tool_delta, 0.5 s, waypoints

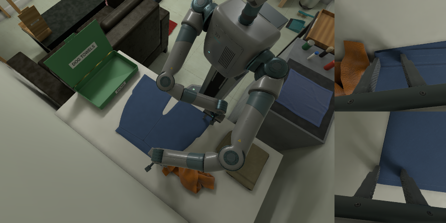R 322 1098 331, -1 100 0, -82 -1 58, 50. L -19 1096 64, 0 100 0, -82 0 58, 50. Base. Camera 1112, 3 94 34, 100 -3 0

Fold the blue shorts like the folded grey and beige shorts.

R500507502500500500494 L500507501500500500494 B500501500
